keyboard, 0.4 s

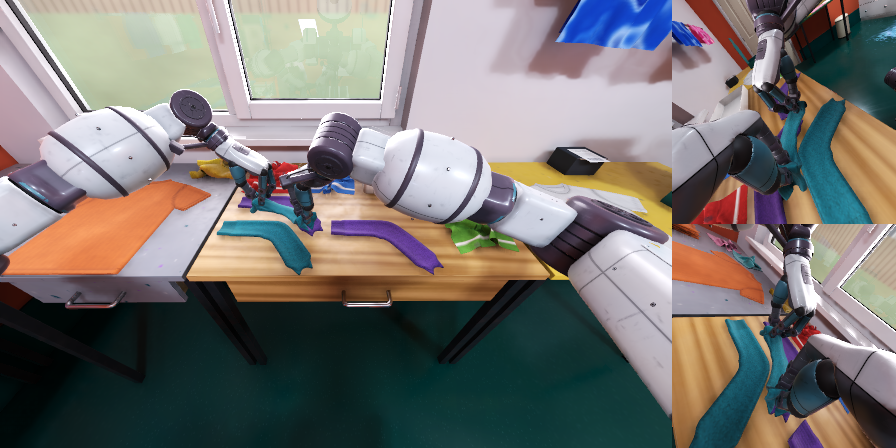R -85 380 460, -1 100 0, -55 0 83, 0, tips 21 47 154, 30 65 155, 7 63 154. L -224 380 536, 0 100 0, -100 0 0, 0, tips 21 -47 154, 30 -65 156, 5 -61 153. Base. Head 0 42. Camera 1223, 0 67 74, 100 0 0

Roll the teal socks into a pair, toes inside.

R> a27 f21 s22 L> a25 f21 s20
